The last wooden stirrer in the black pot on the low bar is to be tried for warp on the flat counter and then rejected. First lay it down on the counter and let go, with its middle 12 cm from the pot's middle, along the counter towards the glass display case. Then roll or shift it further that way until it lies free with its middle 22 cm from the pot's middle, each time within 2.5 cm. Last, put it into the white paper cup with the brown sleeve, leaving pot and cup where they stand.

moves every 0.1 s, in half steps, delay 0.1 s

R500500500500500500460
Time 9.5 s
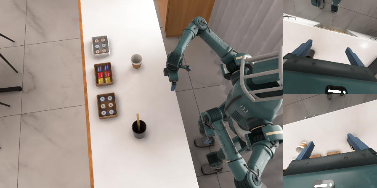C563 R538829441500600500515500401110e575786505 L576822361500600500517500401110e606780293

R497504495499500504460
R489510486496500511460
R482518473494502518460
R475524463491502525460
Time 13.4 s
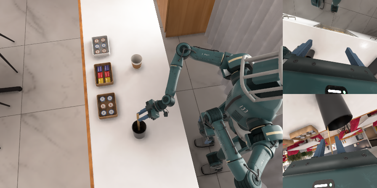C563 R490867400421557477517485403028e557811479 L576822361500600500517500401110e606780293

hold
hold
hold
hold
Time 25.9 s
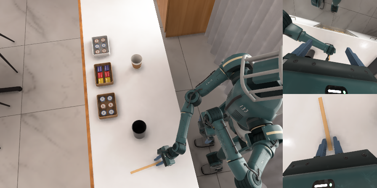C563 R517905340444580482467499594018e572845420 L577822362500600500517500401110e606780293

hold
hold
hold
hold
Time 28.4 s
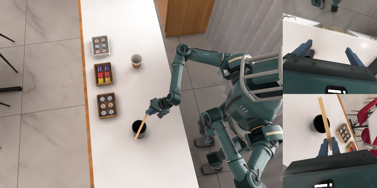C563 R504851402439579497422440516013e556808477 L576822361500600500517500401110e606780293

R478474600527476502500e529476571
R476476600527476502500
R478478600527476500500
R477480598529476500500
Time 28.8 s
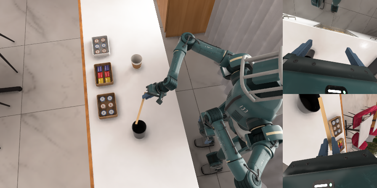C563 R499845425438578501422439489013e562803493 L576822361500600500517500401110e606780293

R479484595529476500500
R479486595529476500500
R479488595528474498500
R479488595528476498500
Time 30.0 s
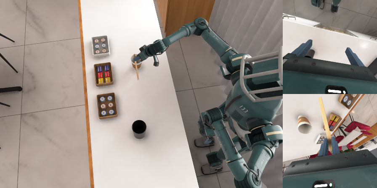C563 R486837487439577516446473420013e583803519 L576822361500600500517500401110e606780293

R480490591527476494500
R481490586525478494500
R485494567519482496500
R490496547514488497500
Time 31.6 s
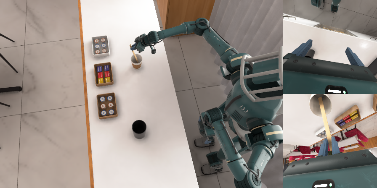C563 R481852515440577522466500406013e586808522 L576822361500600500517500401110e606780293

R502540500
R502534500
R502528500
R500516500
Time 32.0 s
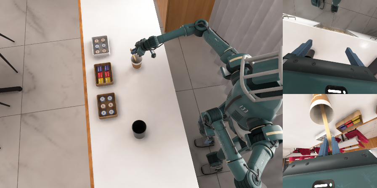C563 R481862515440577522466500406013e586811522 L576822361500600500517500401110e606780293

hold
hold
R502500500500500500513
hold
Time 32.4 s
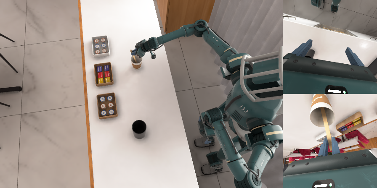C563 R481864515440577522466500406013e586812522 L576822361500600500517500401110e606780293

R500500500
hold
R502498500500500500540
R510486498500500500540
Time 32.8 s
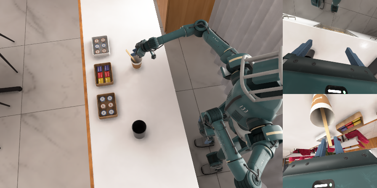C563 R481864515440577522466500406030e586812522 L576822361500600500517500401110e606780293

R519472494500500500535
R534456488
R548448485
R558446483
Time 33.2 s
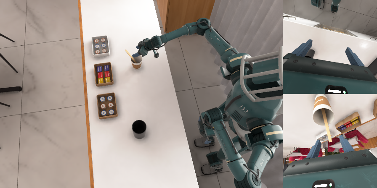C563 R487857513440577522466500406066e590811525 L576822361500600500517500401110e606780293

R565448479
R567458478
R563466479
R551476482500500500500
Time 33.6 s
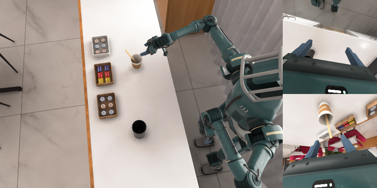C563 R500847508439577522466500406070e599810530 L576822361500600500517500401110e606780293

R536484488
R517492494
hold
hold
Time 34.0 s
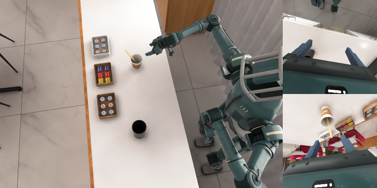C563 R507843506439577522466500406070e604811532 L576822361500600500517500401110e606780293

R500502500
hold
hold
R500500500
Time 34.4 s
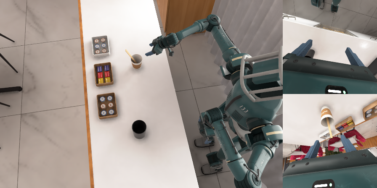C563 R507844506439577521466500406070e604811532 L576822361500600500517500401110e606780293

hold
hold
hold
hold
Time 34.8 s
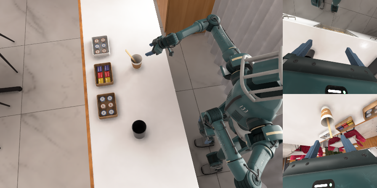C563 R507844506440577521466500406070e604811532 L576822361500600500517500401110e606780293

done
